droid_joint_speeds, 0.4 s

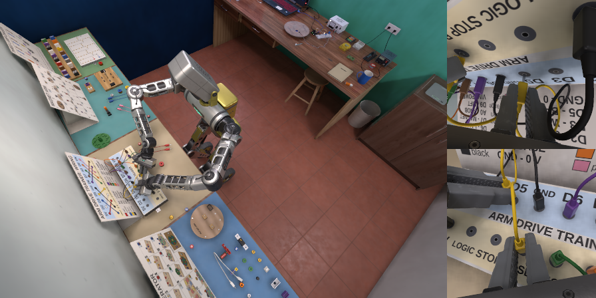R joints 97 15 -115 94 48 -43 -105, 551 42 67, 61 35 -71, 50 -86 0, 11. L joints 97 36 -117 87 -94 21 -165, 608 93 76, 55 -50 -67, 67 74 0, 11. Torso joints 307. Base. Camera 515 620 1245, -34 -32 -88, -78 62 8

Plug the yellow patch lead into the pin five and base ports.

[0.00, 0.00, 0.00, 0.00, 0.00, 0.00, 0.00, 1.00, -0.03, -0.01, 0.00, -0.02, -0.01, -0.02, -0.01, 1.00, 0.000, 0.000, 0.000, 0.000]
